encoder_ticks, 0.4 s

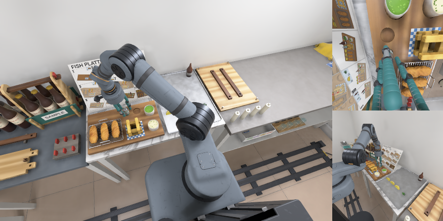R joints 4 -48 55 82 -23 55 83, 547 255 58, 3 -11 -99, -76 -65 5, 48. Torso joints 861. Base. Camera 8 150 802, 53 -15 -84, -27 -96 0
2099,1507,2670,2978,1790,2675,2997,48,861,0,0,2048

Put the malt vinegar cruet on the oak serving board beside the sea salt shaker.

2139,1519,2563,3022,1773,2731,2922,58,861,0,0,2048
